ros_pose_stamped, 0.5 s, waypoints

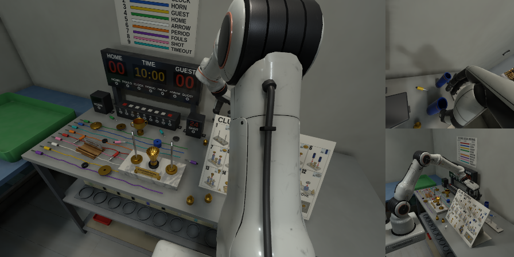R 731 91 150, -1 0 -100, 64 -77 0, 55, tips 21 28 177, 34 105 178, 9 104 178, -14 57 94, -30 55 85. Base. Camera 21 93 634, 77 16 -62, 27 -96 8
pose: {position: {x: 0.7309, y: 0.0913, z: 0.1504}, orientation: {x: -0.940, y: -0.342, z: 0.003, w: 0.000}}
gripper: {position: 0.0548}
thumb: {thumb_x: 0.0215, thumb_y: 0.0283, thumb_z: 0.1766}
index: {index_x: 0.0335, index_y: 0.1045, index_z: 0.1782}
middle: {middle_x: 0.0087, middle_y: 0.1044, middle_z: 0.1778}
ring: {ring_x: -0.0138, ring_y: 0.0571, ring_z: 0.0937}
little: {little_x: -0.0302, little_y: 0.0554, little_z: 0.0847}
base: {forward: 0.0000, left: 0.0000, turn_left: 0.000}

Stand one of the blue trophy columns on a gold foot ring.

pose: {position: {x: 0.7309, y: 0.0920, z: 0.1030}, orientation: {x: -0.940, y: -0.342, z: 0.003, w: 0.000}}
gripper: {position: 0.0553}
thumb: {thumb_x: 0.0214, thumb_y: 0.0281, thumb_z: 0.1766}
index: {index_x: 0.0335, index_y: 0.1048, index_z: 0.1781}
middle: {middle_x: 0.0087, middle_y: 0.1054, middle_z: 0.1779}
ring: {ring_x: -0.0138, ring_y: 0.0571, ring_z: 0.0938}
little: {little_x: -0.0295, little_y: 0.0555, little_z: 0.0848}
